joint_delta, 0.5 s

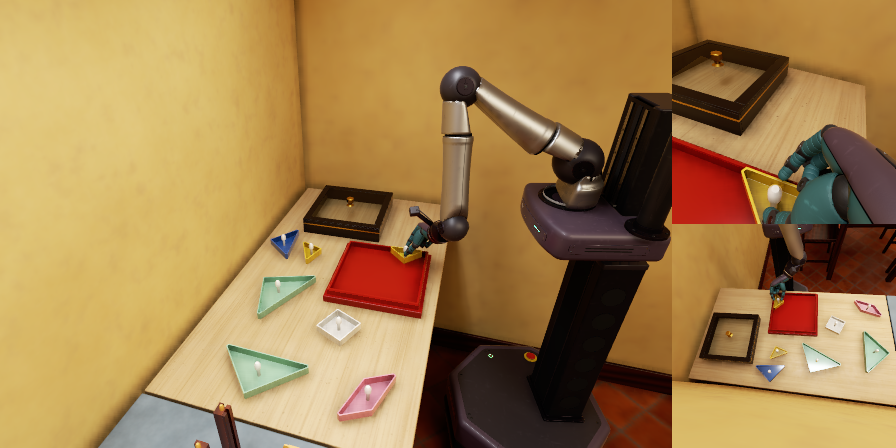R joints 9 61 20 121 72 -65 37, 453 -83 63, 50 -13 -86, -19 -98 3, 17, tips 15 24 125, 15 69 125, 7 43 72, -10 40 64, -21 39 58. Torso joints 757. Base. Camera 603 1034 834, 6 -85 -52, -100 -5 -2

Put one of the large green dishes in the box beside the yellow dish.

R503465509514513506475499t500500499i500500500m499501502r500500502l500500502 B500500500
